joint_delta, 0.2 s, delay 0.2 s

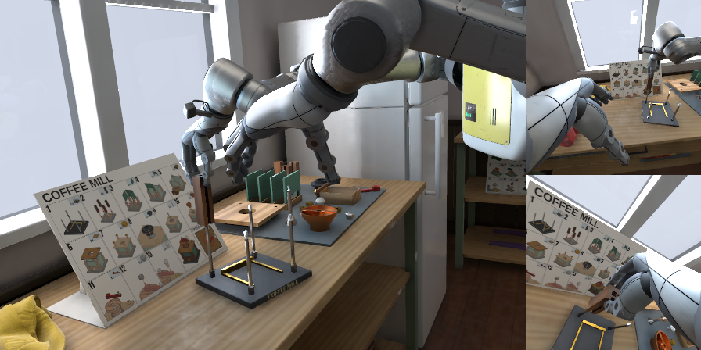R joints 87 12 -73 65 52 -107 117, 753 31 247, 1 -1 -100, 62 -78 1, 21, tips 15 31 133, 26 67 135, 7 69 135, -11 46 60. L joints 22 80 0 105 110 -67 13, 582 419 342, -9 -51 -86, -94 33 -10, 104, tips 9 10 133, 25 -112 135, 6 -113 135, -11 -113 131. Torso joints 751. Base. Camera 612 1021 473, 1 -97 -23, -100 1 -8

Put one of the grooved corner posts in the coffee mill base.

R504502460499526529520485t501526491i497487496m499487495r500500500 L501500500500501499501500 T499 B500500500
